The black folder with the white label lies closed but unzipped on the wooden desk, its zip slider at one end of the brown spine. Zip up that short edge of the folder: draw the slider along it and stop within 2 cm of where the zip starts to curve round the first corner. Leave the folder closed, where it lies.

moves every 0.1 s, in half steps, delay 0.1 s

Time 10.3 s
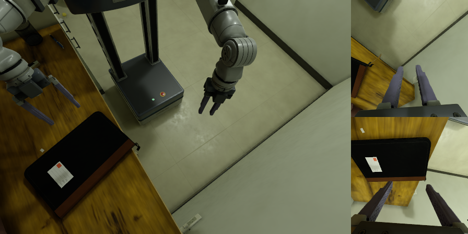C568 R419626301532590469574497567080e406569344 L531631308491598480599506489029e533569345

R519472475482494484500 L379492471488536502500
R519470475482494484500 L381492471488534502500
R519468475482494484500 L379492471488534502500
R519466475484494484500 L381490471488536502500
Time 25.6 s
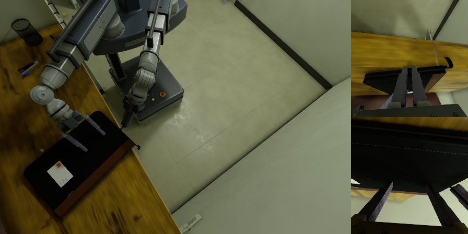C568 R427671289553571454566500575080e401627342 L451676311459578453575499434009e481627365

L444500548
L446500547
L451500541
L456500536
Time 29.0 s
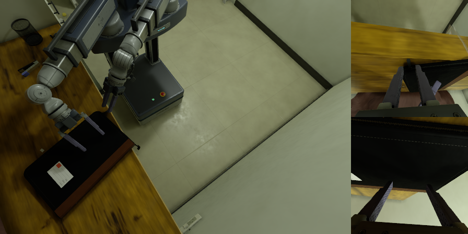C568 R427667288553571454566500575080e401622341 L432671328458578453575500434028e466622381

R500436502e497452506 L502438502e505452505
R502440500e498452502 L502440500e502452502
R502442500e500452502 L502442500e500452500
R502444500e500452502 L502444500e500452500
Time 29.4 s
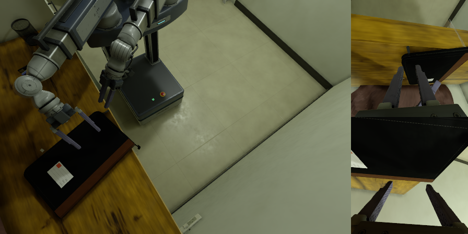C568 R427656289554570453566500575080e401612342 L432660328457577452575500433028e466612382

R502444502e500452502 L502442500e500452500
R502444502e500452502 L502444500e500452500
R502450502e502452500 L500450502e498452496
R502464500e504460498 L502464502e495460495
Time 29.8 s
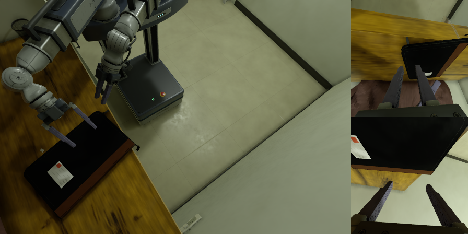C568 R427646289554570453566500575080e401602342 L432650327457577452575500434028e466602381

hold
hold
hold
R500498502
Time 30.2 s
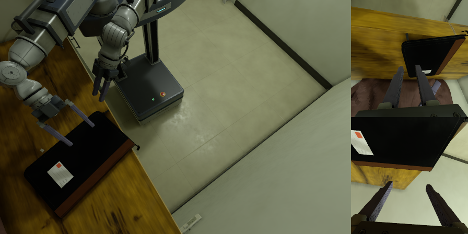C568 R427642288553572454566500575080e401597341 L432646328458578453575500434028e466597381

hold
hold
hold
hold
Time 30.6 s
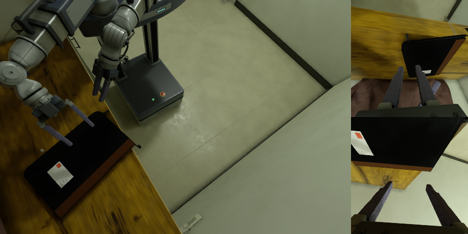C568 R427642289553572454566500575080e401597341 L432646328458578453575500434028e466597381

hold
hold
hold
hold
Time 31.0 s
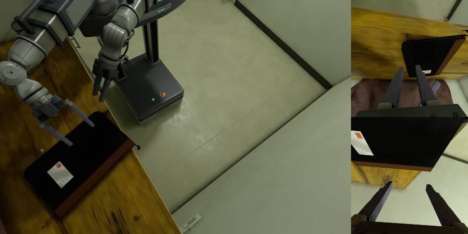C568 R427642289553572454566500575080e401597341 L432646328458578453575500434028e466597381

hold
hold
hold
hold
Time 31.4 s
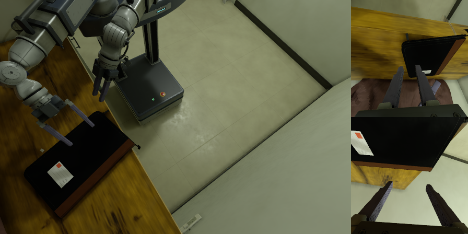C568 R427642289553572454566500575080e401597341 L432646328458578453575500434028e466597381

hold
hold
hold
hold
